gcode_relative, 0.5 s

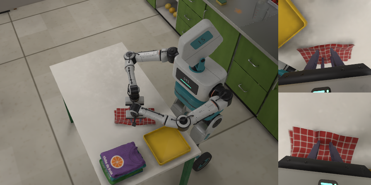R 425 -192 815, -1 0 -100, -82 57 1, 40. L 476 -111 857, -18 -25 -95, 82 -57 0, 49. Base. Camera 1140 836 2557, -38 -52 -77, -80 60 -1

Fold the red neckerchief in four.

T1 G91 G1 X0.2 Y0.4 Z-3.6 A-0.2 B-0.4 C0.0 S34.8
